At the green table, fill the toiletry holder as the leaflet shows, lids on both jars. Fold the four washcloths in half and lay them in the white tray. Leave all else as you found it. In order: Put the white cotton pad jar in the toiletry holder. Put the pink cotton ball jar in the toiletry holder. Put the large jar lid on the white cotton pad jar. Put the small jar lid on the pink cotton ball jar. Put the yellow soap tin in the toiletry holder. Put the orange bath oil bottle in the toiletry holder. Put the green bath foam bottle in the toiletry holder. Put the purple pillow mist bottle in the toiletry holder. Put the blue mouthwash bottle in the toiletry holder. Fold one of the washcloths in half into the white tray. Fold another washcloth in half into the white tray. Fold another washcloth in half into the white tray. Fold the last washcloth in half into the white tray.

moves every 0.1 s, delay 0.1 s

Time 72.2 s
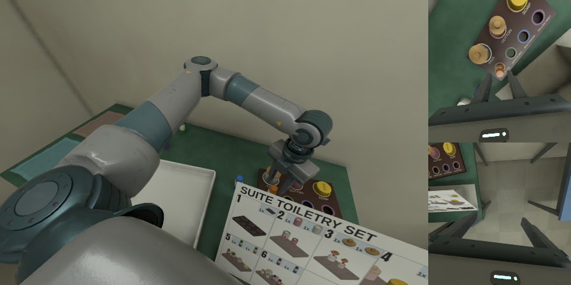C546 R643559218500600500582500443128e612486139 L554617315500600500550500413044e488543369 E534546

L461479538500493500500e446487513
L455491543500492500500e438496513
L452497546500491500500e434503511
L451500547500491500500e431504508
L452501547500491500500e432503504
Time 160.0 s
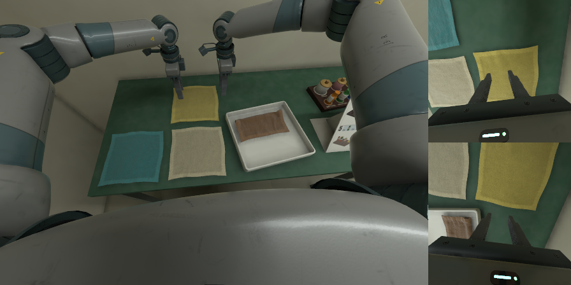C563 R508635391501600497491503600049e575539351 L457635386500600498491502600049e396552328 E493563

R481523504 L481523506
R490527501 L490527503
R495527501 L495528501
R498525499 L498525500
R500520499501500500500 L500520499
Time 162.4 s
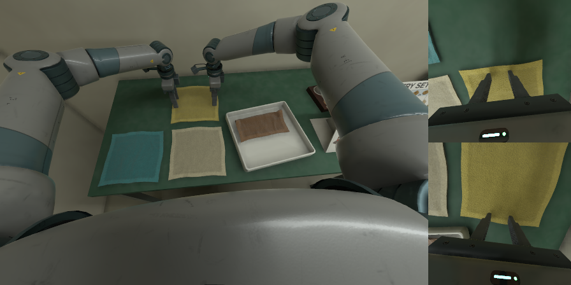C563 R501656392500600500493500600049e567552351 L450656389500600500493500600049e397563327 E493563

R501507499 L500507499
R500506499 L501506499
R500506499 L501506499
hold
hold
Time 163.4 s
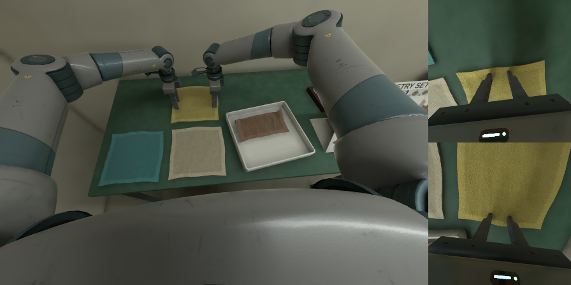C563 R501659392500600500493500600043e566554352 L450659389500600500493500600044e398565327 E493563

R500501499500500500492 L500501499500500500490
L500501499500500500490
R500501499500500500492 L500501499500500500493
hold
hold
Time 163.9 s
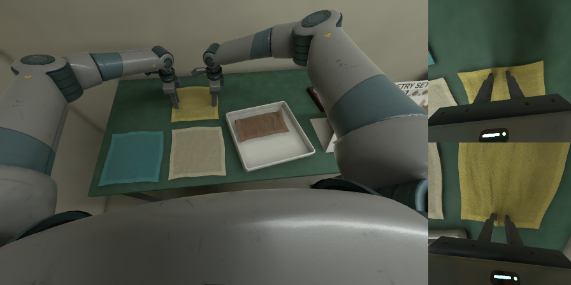C563 R501659392500600500493500600029e566554352 L450659389500600500494500600029e398565327 E493563

hold
R500501499500500501492 L500502499500500500492
hold
R501501498500500500492 L500501499500500500492
hold
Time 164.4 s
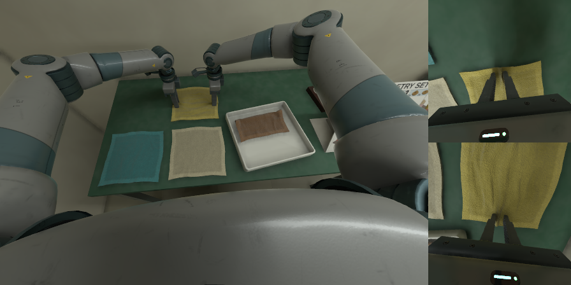C563 R501659392500600500493500600015e567555352 L450659389500600500494500600016e398565327 E493563

R501501498500500500492 L500501499500500500492
hold
L500502498
hold
L500502498500500500495
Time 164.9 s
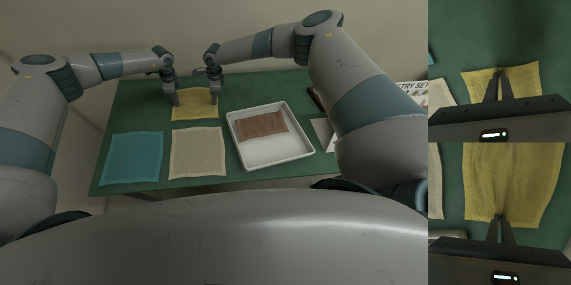C563 R501659392500600500493500600008e567554352 L450659390500600501494499600007e398565327 E493563

L500502498500500500495
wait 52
R501496499 L500497498
R501490499 L500491498
R501480499 L500481498
R500472499e501483501 L499473499
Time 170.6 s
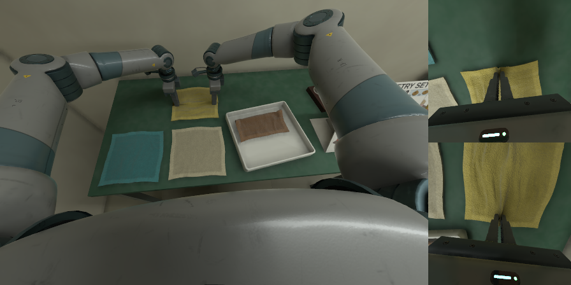C563 R501658392500600500493500600007e568553352 L450658389500600500494499600006e397564327 E493563

R500466499e501479501 L500466499
R501463499 L500463498
R501462499 L500462498
R501462499 L500462498499500500500
R501463499 L500462499
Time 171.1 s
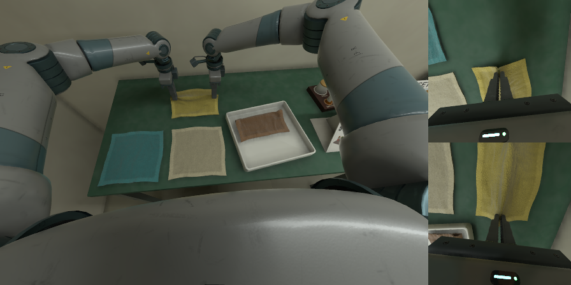C563 R501642392500600500494500600006e570543352 L450642389500600501494499600006e394555327 E493563

R500463499 L500463499
R500463498e500480499 L500462499e500478501
R500462498e501479498 L500463499
R501462498e500478498 L501462499
R502462497 L502463497
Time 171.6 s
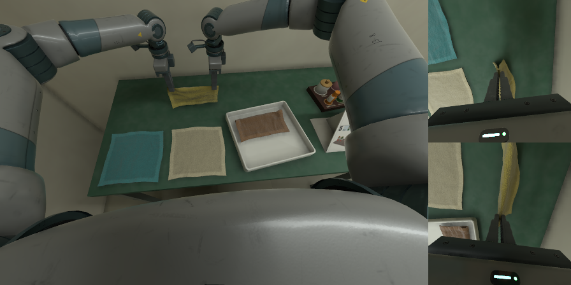C563 R501629392500600500493500600006e572534351 L450629389500600500494500600006e393547326 E493563

R506464495499500500500 L505464494
R510467491 L510467489499500500500
R518472484498499499500 L518472482498499500500
R525478478498499499500 L526478475
R532486472497498499500e533489491 L532485469497498500500
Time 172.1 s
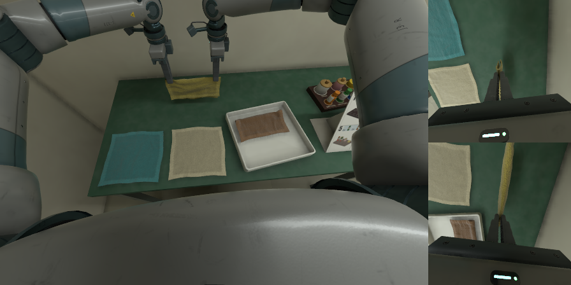C563 R505616389500600499493501600006e579526349 L454616386500600499493501600006e393540326 E493563

R536492468497498500500e537492490 L537492464497498500500
R539497465496498500500e538494489 L539496462496498499500
R539498465496498499500 L540498461496498499500
R539499465496498499500 L539498462496498499500
R538498465497498499500 L539498462497498499500
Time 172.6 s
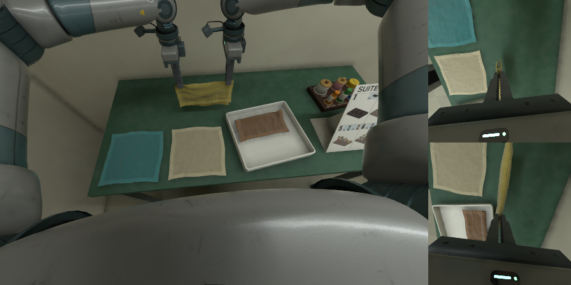C563 R519613376501600495490505599006e595523344 L469613372501600495491505599006e398538328 E493563

R539498465497498499500 L539498461497498499500
R539498465496498499500 L539498461497498499500
R539498465496498499500 L540498461496498499500
R538498465496498500500e536500480 L539498461496497500500e524499510
R538498465496497500500 L539499461496497500500e527499509
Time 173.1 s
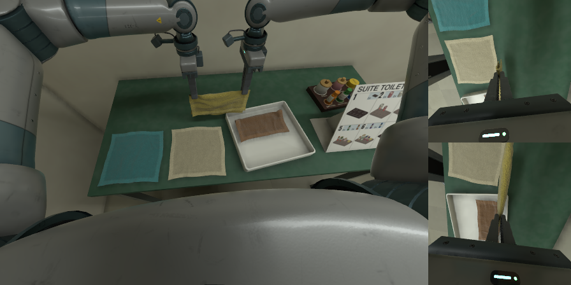C563 R536613361502600491487510599006e611523336 L486613355502600491487510599005e406538332 E493563

R538498465 L538498461e526497508
R538498465496497499500 L538498461497498499500
R538498465 L539498462497498499500
R538498465496498499500 L539498461496498499500
R538498465496498499500 L539498461496498499500
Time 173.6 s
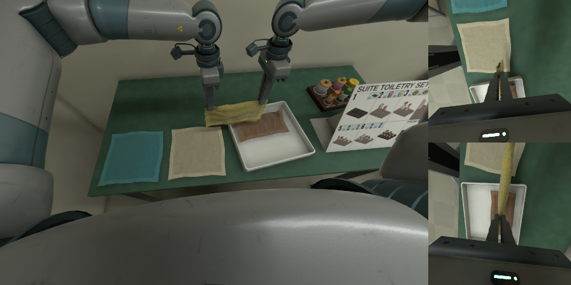C563 R550613349502599487484513598006e627523326 L501612341502599487484513598005e417538335 E493563

R538498465496498499500 L538498461496498499500
R538498465496498499500 L538498461497498499500
R538498465497498499500e532506467 L538498462497498499500
R538497465497497499500 L538498462497497499500
R538497465497497499500 L538498461496497499500
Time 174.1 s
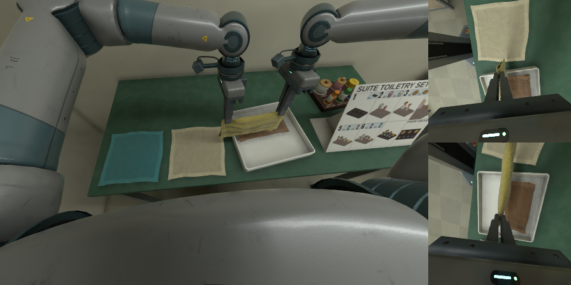C563 R566612335503598482482518597006e641526312 L516612326503598483482518597005e431538337 E493563

R537498465496497499500 L539498461496497499500
R538499466496498499500 L539499462496498499500
R538501467496498499500 L539501463497498499500
R539505470496498499500 L540505466497498499500
R538509473497498499500 L540509469497498499500
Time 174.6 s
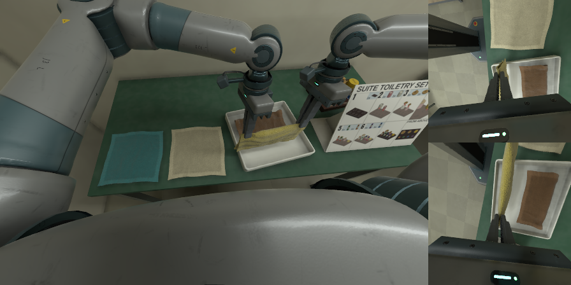C563 R582612322504597478479522595006e653533295 L532612311504597478479522595005e447540338 E493563

R535512479497498499500 L536512476497498499500
R531513484497498498500 L531513482497498499500
R523511490 L523512488
R516509493 L516510492
R509505496 L509506495
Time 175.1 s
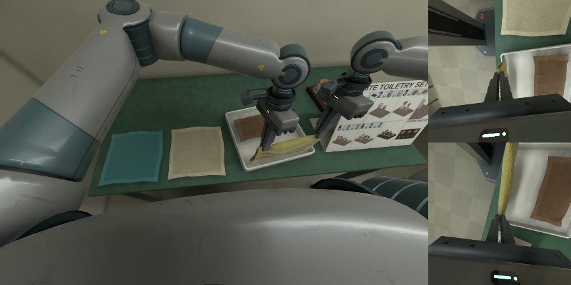C563 R595617315506596474476526594006e659539283 L546617303506596474477526594005e459545337 E493563

hold
hold
L499499499
R499499499
hold
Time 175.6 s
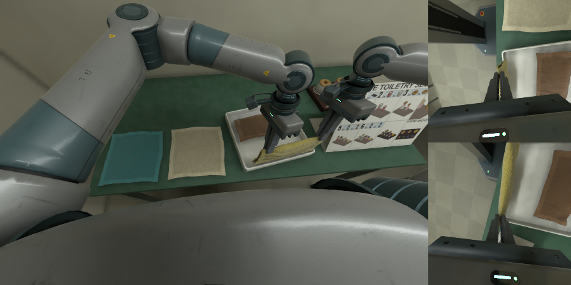C563 R597618315507596474477527593006e660540282 L548618302506596474477526594005e460546336 E493563

hold
hold
R498499499 L498499499
hold
hold
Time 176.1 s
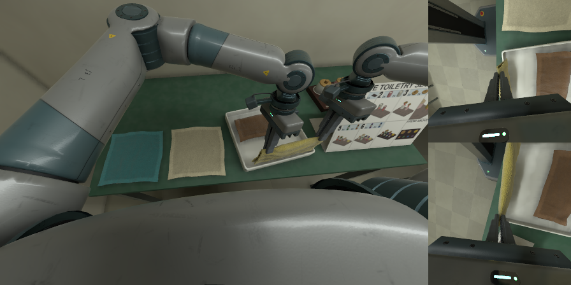C563 R597618315507596474477527593006e659540282 L547618302506596474477526594005e460546336 E493563

hold
hold
hold
hold
hold
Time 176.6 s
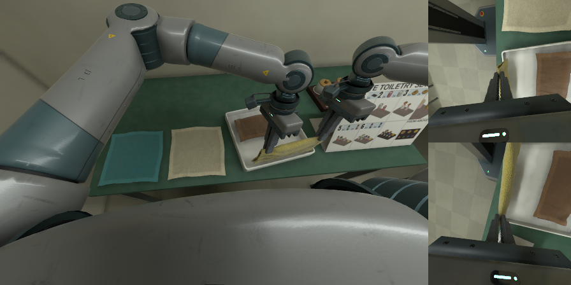C563 R597618315507596474477527593006e659540282 L547618302506596474477526594005e460546336 E493563

hold
hold
hold
hold
hold
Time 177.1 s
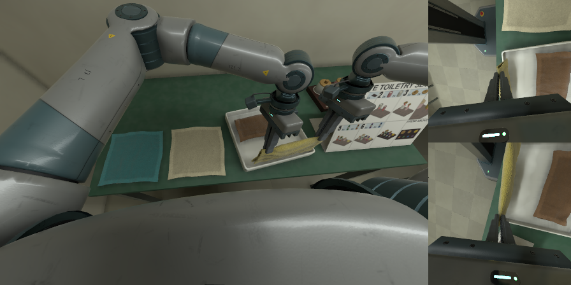C563 R597618315507596474477527593006e659540282 L547618302506596474477526594005e460545336 E493563

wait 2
R498502503 L498502502
R497505507501500501500 L496505506501499500500
R496510510 L495510510
R495514511502500501500e495497511 L495515512
R496517509 L497518510501500500500
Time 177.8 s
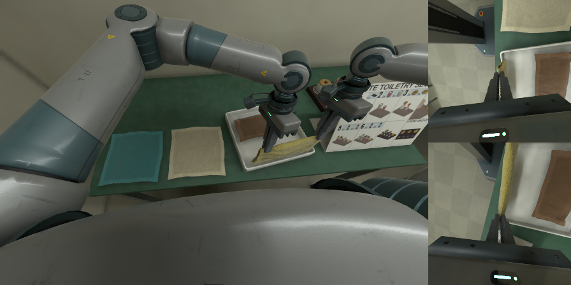C563 R596621318506597475476526594006e658540285 L546621305506597475476526594005e459547337 E493563

R497520507 L498520507
R498521505e496509509 L498521505
R498521505 L498521504e499511500
R497520507500500499500 L497521506
R497518509499500499500 L496518509499500500500
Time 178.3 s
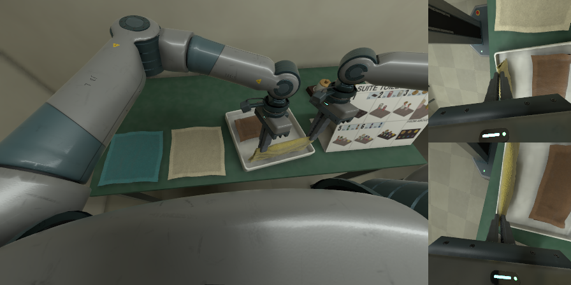C563 R595628320505597476476525594006e657541289 L546628308506597476476525594005e458551337 E493563

R496517510 L496518511498500499500
R496516512498500500500 L495517513498500499500
R495515513 L495516514498500499500
R495514515498500499500 L495515514
R495514515 L495514515498500500500
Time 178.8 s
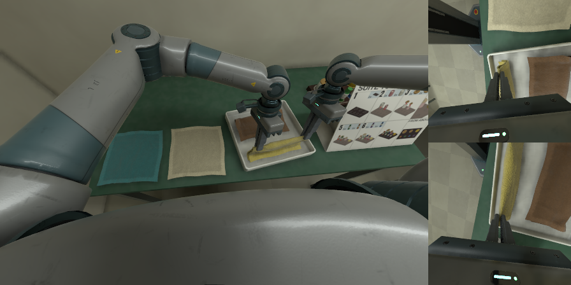C563 R594635325506596473476528593006e653541296 L544635313507596473477528593005e456556337 E493563

R495514516498500499500 L495513515498500499500
R495514515 L495514515
R495513515498500500500 L495514515498500499500
R495513515498500499500 L495514515498500499500
R495513515498499499500 L495514515
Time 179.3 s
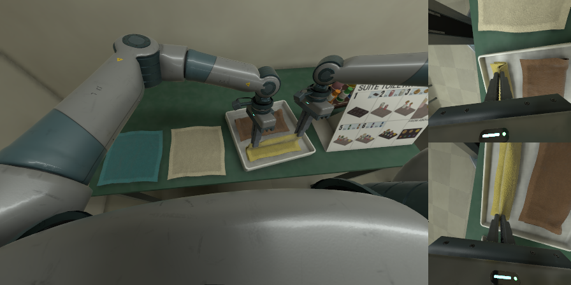C563 R592642332507595470477531592006e648542305 L543642320507595470477531592005e454561336 E493563

R495514516498500499500 L495514515498499499500
R495514515e485504521 L495514515498499500500
R495514515498500500500e483502521 L495513515497500500500
R495513515498500499500e484504521 L495513515
R495514515498500499500e483506521 L495514515498500499500
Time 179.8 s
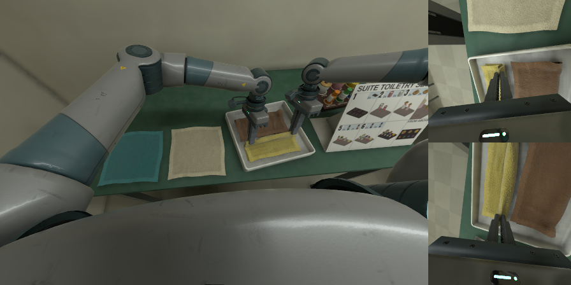C563 R590649339508594466477534591006e642545313 L541649327508594467477534591005e454566335 E493563

R495512516498500499500 L494513515498500499500
R496511514 L495512514
R496509511 L496509511499500499500
L497506506
R498502502500500500500
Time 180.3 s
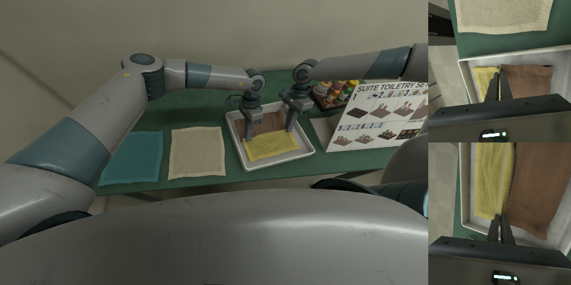C563 R589654344509593464477537590006e637547319 L540654332509593465477537590005e453570334 E493563

L499500500500500500500
hold
L499499499
R500499499 L499499499
hold
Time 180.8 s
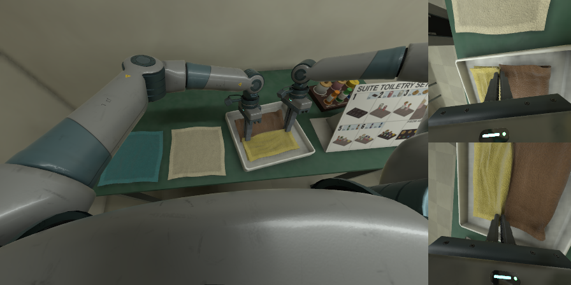C563 R589654345509593464477537590006e637547319 L540654333509593465477537590005e454570334 E493563

R500499499500500500516 L499499499500500500517
hold
hold
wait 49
R499494500 L499495500
R499489502500500499503 L499490502500500500503
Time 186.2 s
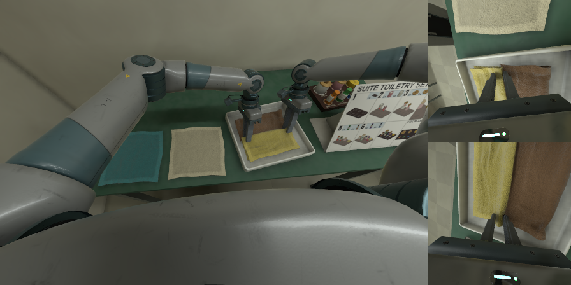C563 R589654345508593464477537590022e637547319 L540654333509593464477537590022e454570334 E493563

R498485503 L498485503
R498483503500500500505 L498483503
R497482503 L498481503
R498480502501500500504 L498480502501500500506
R497475502503500501500 L497475501503500501500
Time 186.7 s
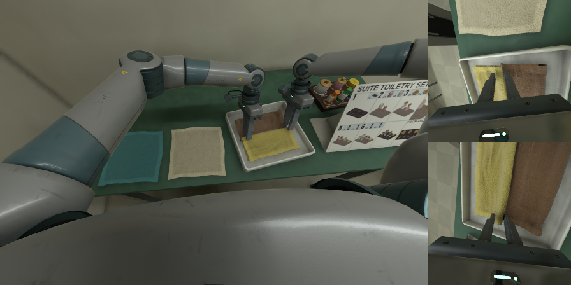C563 R588648346509593464477537590031e637545318 L539648334509593464477537590031e453566335 E493563

R496470501505500501505 L495470500505500501506
R493464499507500502500e510483488 L493464500507500502500
R490461498508500502504 L490461499508500502504
R481463495508501502500 L482464497508501502500
R472470491508501502500 L471470494508502502500
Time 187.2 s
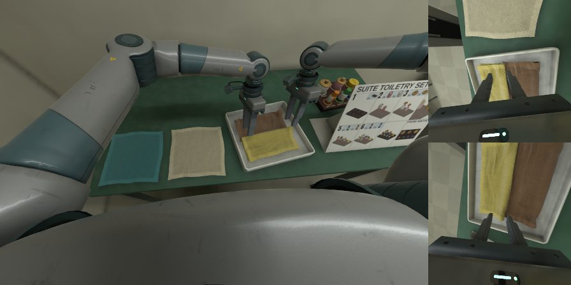C563 R586637347507596472477529593040e641539313 L537637335507596472476529593041e449555337 E493563

R460481487507502501500 L459481491507503501500
R451491484506503501503e486494515 L450490489506503501500
R445497481505504501500e478495523 L445498487505503501500
R444500480505504501500 L443501486504503501503
R444500479504504501500 L444501486504504501500
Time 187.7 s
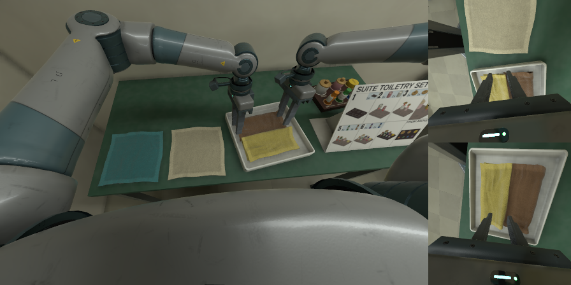C563 R567630341504598482480519596043e637535319 L517630331505598482480518596044e431547338 E493563

R445501479504503501500 L444501485504504501500
R445502479504503501500 L444502485505504501500
R444502480505503501503e462500532 L443501486505504501500
R444502480505504501500e456499533 L443502486505504502500
R444501480505504502500 L443501486504504502504
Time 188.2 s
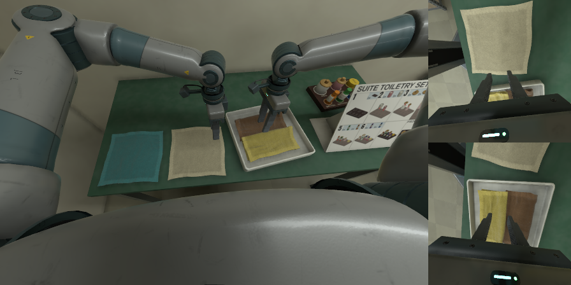C563 R547631334503599488484513598046e622535331 L497631326503599488485512598044e410545334 E493563

R444501479505504502500 L444501486504503502500
R444501479505504502500 L444501486504503501500e449494479
R445501479505503501500 L444502486505503501500e448495476
R445502480504503501503 L444502486505504501500e450494474
R449504481504503501500 L447504486504504501500
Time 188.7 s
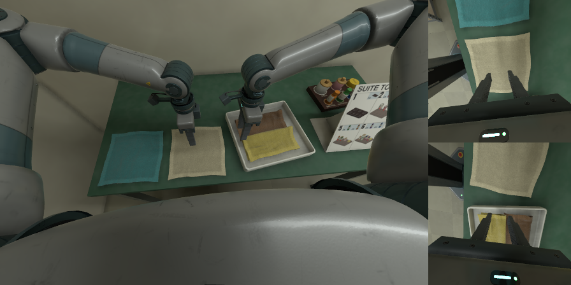C563 R525631326501600495489505599047e600536344 L475631321501600495489505599048e390542325 E493563

R454507483504503501500 L453507488504503501500
R464514487503503501500 L464514490503502501500
R474519490502502501500 L474519493
R485523494 L485523496501501501500
R492526496 L492526497
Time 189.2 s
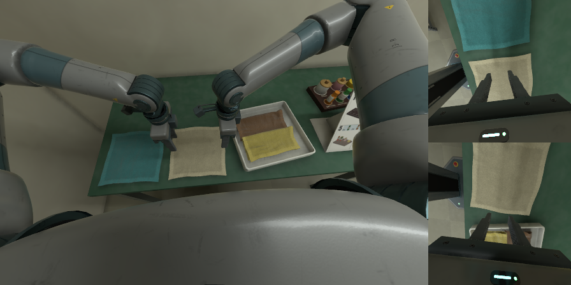C563 R509637321500600499493501600049e583542350 L459637317501600500493500600048e377546317 E493563

R496527498 L497527498
R499528498e495520501 L499527498e503517501
R500525498501500500500 L500524499e503516501
R501520499 L500520499e503513501
R501512499 L500513499
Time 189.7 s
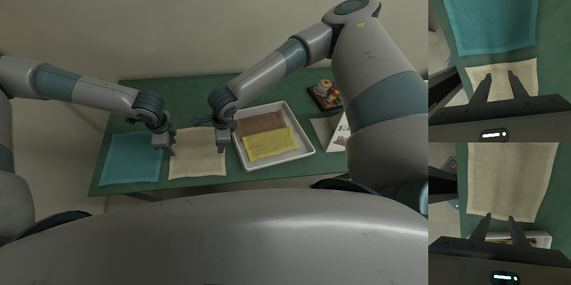C563 R507649320500600500493500600049e580550350 L457649317500600500493500600048e377554317 E493563

hold
hold
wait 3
L501499499
R501500499 L502499499
hold
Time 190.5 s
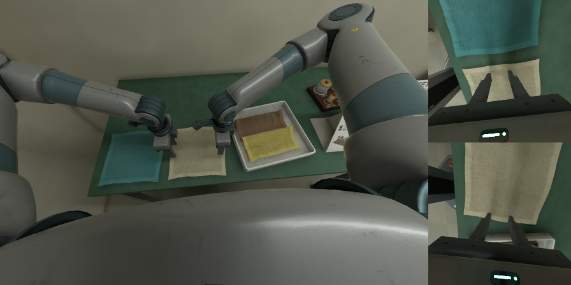C563 R507650320500600500493500600049e580551350 L457650317500600500493500600048e377554317 E493563

hold
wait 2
R501504499 L501504499
R501509499 L501509499
R501515498 L501515498
R501517498 L500517498
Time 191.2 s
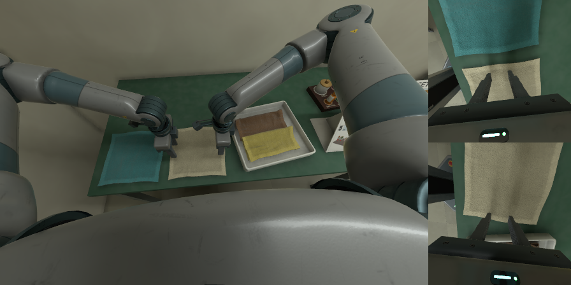C563 R508651320500600500493500600049e580553350 L457652317500600500493500600048e378556317 E493563

R501515498 L500515498
R501511499 L500512498
R501508499 L501508498
R501507499 L501507499e504502501
R500507499 L501506499e503501501
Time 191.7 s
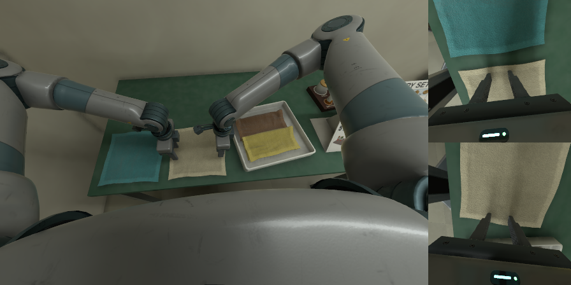C563 R508657320500600500493500600049e580557350 L457657316500600500493500600048e378560317 E493563

R500506499 L500506499
L500505499
R501502499
hold
hold
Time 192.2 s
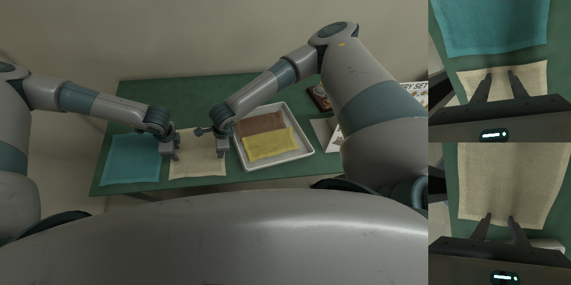C563 R508660320500600500493500600049e579559350 L457660317500600500493500600048e379562317 E493563

R501501499500500500493 L500501499500500500494
hold
hold
hold
R501501499500500500492 L500501499500500500492
hold
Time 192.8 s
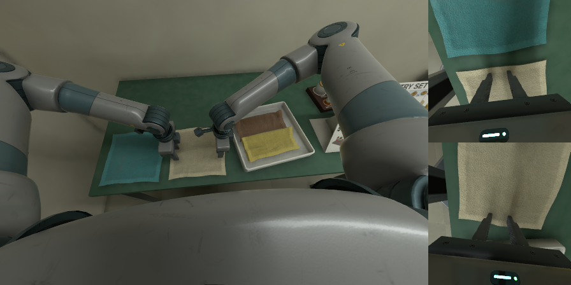C563 R508660320500600500493500600036e580559350 L457660317500600500493500600037e379562317 E493563

hold
hold
R500501499500500500492 L500501499500500500492
hold
hold
hold
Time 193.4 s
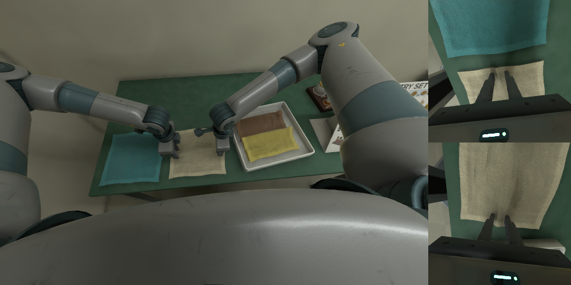C563 R508660320500600500493500600029e579559350 L457660317500600500493500600030e378562317 E493563

R501501499500500500492 L500501498500500500491
hold
hold
hold
R501501499500500500492 L500501498499500501492
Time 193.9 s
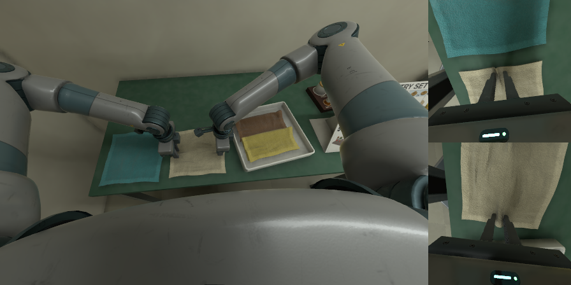C563 R508660320500600500493500600022e580559350 L457660317500600501493499600022e378562317 E493563

hold
R501501499500500500492 L500501499500500500492
L500501499500500500500
hold
hold
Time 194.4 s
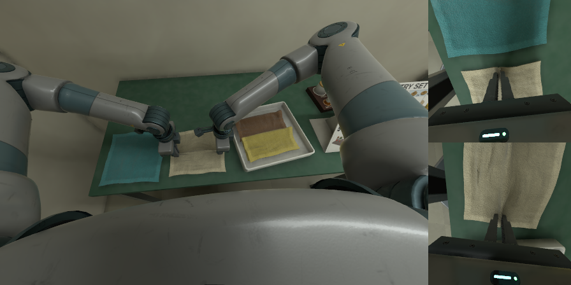C563 R508660320500600500493500600011e580559350 L457660317500600500493500600009e379562317 E493563

R501501499499500500494
hold
R501501499500500500495
R501501499500501500495
R501501499500501500495
